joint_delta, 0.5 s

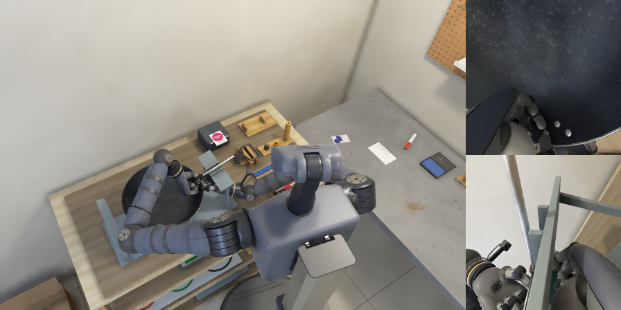R joints 57 10 -111 79 84 45 90, 447 200 178, -21 89 40, 94 30 -16, 0, tips 18 36 106, 19 54 108, 6 44 68, -10 41 60, -21 40 55. L joints 43 55 -43 105 99 -97 156, 441 199 181, 5 -86 -50, 53 -40 75, 3, tips 18 -32 105, 20 -56 107, 6 -43 68, -10 -41 61, -21 -40 55. Torso joints 729. Base. Camera -417 386 1478, 58 -22 -78, -33 -94 2

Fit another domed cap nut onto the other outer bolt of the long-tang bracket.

R499501502503503498495500t500502499i501498499m500500500r500500500l501500501 L515473491445555458572499t500499500i500498500m500500501r500500500l500500500 B500500500
